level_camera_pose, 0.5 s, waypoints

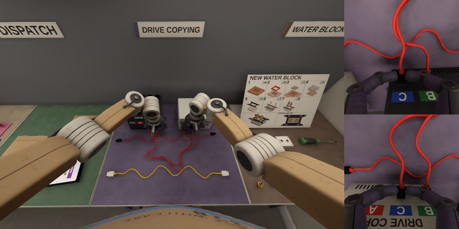R 107 618 418, -2 99 15, -100 -2 -1, 10, tips 0 -14 130, 0 13 130. L -85 619 415, 0 98 21, -100 0 -1, 10, tips 0 13 129, 0 -14 130. Base. Head 0 50. Camera 659, 0 76 64, 100 0 0
R527654354498599515400498499010t500500500i500500500 L479655354500598521400500499010t500500500i500500500 B500500500 E500500

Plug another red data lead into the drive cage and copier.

R527655357499599516400499500000t500524481i500466468 L479655356501598521400501500000t500477481i500535469
